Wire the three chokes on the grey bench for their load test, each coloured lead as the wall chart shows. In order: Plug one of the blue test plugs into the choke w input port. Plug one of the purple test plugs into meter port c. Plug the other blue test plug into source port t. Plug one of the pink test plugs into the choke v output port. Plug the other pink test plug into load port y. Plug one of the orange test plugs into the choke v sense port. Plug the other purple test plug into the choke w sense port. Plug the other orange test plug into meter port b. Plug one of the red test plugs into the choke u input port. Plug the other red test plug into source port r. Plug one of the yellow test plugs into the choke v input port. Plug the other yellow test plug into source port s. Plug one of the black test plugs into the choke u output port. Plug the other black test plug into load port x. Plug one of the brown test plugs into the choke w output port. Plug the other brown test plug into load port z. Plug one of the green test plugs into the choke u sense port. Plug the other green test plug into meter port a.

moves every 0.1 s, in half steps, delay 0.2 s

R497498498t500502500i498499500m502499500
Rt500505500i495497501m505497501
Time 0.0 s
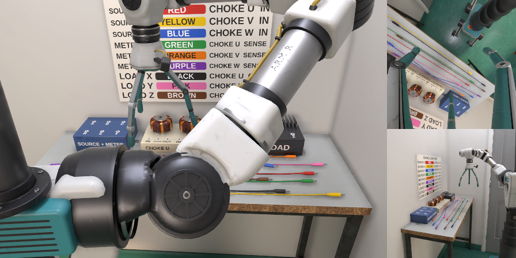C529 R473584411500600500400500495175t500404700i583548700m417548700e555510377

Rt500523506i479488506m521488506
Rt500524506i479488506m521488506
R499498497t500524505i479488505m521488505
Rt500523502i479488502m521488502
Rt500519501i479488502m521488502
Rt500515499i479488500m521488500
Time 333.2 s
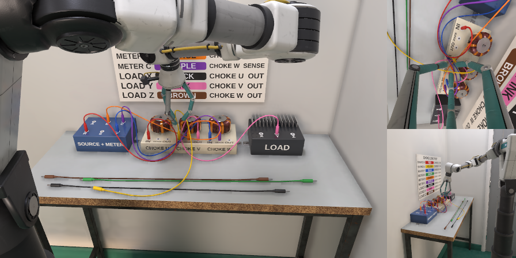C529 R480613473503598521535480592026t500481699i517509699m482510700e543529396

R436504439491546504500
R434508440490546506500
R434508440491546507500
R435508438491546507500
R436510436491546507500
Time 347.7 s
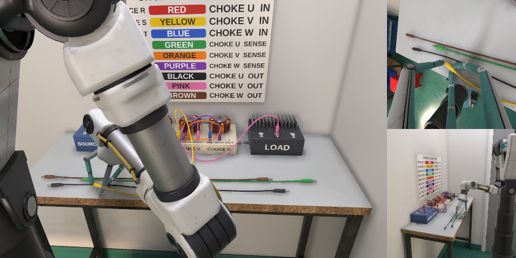C529 R422647427453587516582549472022t500471700i510506700m490505700e500594335

R507500497510500529500
R507500497511500528500
R505502496511500528500
R505502496510500527500
R504500498507500520500
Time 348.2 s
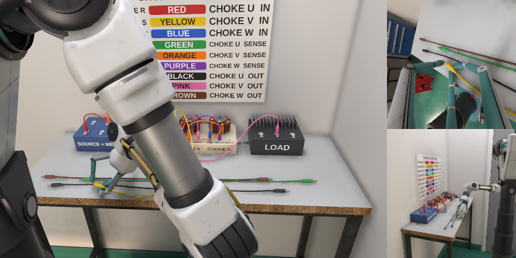C529 R422647427436574521570567476022t500471700i510506700m490505700e506590328

hold
hold
hold
hold
Rt500512501i497499500m502499500
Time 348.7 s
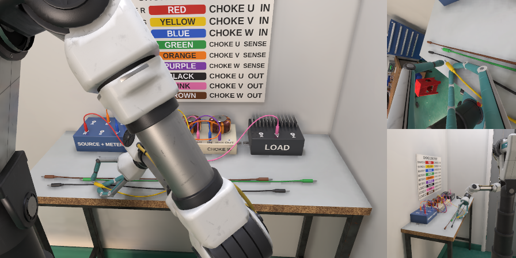C529 R423646427427564525561577480022t500471700i510506700m490505700e509588325

hold
Rt500513500m503499500
Ri496498499m504499498
Ri494497498m506498497
Rt500504499i493496498m507498497
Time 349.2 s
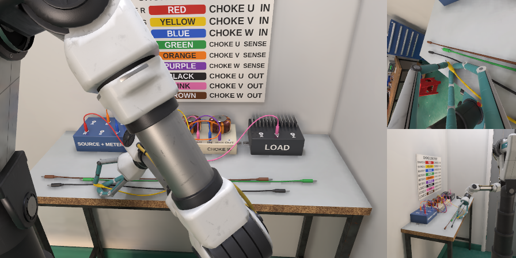C529 R423646427427564525561577480011t500485700i509505700m491505700e509588325

Rt500505498i492496497m508498497
Rt500507497i491496496
Rt500507497i490496496m508498498
hold
hold
